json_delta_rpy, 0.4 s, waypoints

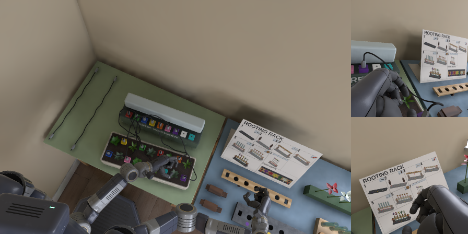R 479 -620 300, 48 57 -67, 77 -64 0, 12, tips 18 27 106, 18 66 108, 6 43 74, -10 41 66, -21 39 60. L 440 -281 188, 0 -80 -60, -100 6 -8, 13, tips 17 -27 106, 18 -67 107, 6 -43 74, -10 -40 66, -21 -39 59. Base. Camera 200 -272 1477, 36 7 -93, 40 -91 8

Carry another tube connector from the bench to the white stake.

{"right": {"position": {"x": 0.3, "y": 0.2, "z": -0.3}, "grip": 0.12, "thumb": {"thumb_x": 0.1, "thumb_y": 0.7, "thumb_z": -0.1}, "index": {"index_x": 0.0, "index_y": 0.0, "index_z": -0.1}, "middle": {"middle_x": 0.0, "middle_y": 0.1, "middle_z": -0.1}, "ring": {"ring_x": -0.1, "ring_y": 0.2, "ring_z": -0.9}, "little": {"little_x": 0.3, "little_y": 0.1, "little_z": -0.3}}, "left": {"position": {"x": -13.1, "y": 128.7, "z": 62.0}, "rotation": {"roll": 9.7, "pitch": 5.5, "yaw": 8.5}, "thumb": {"thumb_x": 0.1, "thumb_y": -0.3, "thumb_z": -0.2}, "index": {"index_x": -0.5, "index_y": -0.5, "index_z": 0.0}, "middle": {"middle_x": 0.0, "middle_y": -0.1, "middle_z": 0.2}, "ring": {"ring_x": -0.1, "ring_y": -0.2, "ring_z": -0.1}, "little": {"little_x": 0.4, "little_y": 0.0, "little_z": 0.4}}, "base": {"forward": -0.1, "left": -0.1, "turn_left": 0.0}}
